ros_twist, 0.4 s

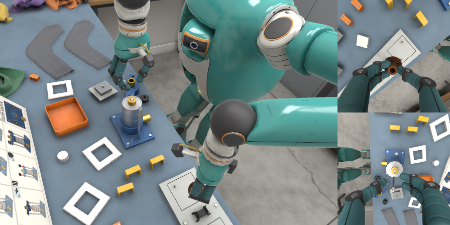R 385 97 203, 0 0 -100, 99 17 0, 29, tips 0 -23 144, 12 21 145, -12 25 147. L 335 398 122, 0 0 -100, -70 -71 0, 11, tips 0 14 145, 12 -14 146, -12 -14 146. Base. Camera 560 542 629, -38 -55 -75, -89 45 12

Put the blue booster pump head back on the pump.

right_twist: {linear: {x: -0.036, y: -0.097, z: 0.015}, angular: {x: -0.01, y: 0.00, z: 0.62}}
right_gripper: {position: 0.035}
right_thumb: {thumb_x: 0.000, thumb_y: -0.003, thumb_z: 0.000}
right_index: {index_x: 0.000, index_y: 0.003, index_z: 0.001}
right_middle: {middle_x: 0.000, middle_y: 0.000, middle_z: 0.000}
left_twist: {linear: {x: 0.000, y: 0.000, z: 0.000}, angular: {x: 0.00, y: 0.00, z: 0.00}}
left_gripper: {position: 0.000}
left_thumb: {thumb_x: 0.000, thumb_y: 0.000, thumb_z: 0.000}
left_index: {index_x: 0.000, index_y: 0.000, index_z: 0.000}
left_middle: {middle_x: 0.000, middle_y: 0.000, middle_z: 0.000}
cmd_vel: {linear: {x: 0.000, y: 0.000}, angular: {z: 0.000}}
